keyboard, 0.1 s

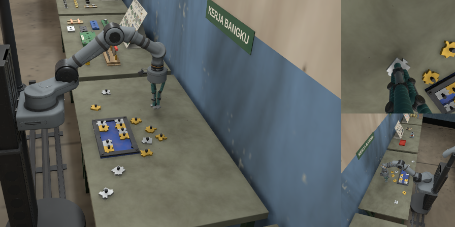R -17 1008 1770, 0 100 1, 41 1 -91, 12. Base. Camera 1074, 3 52 86, 100 -6 0

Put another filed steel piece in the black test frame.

> a11 s24 e2 x12
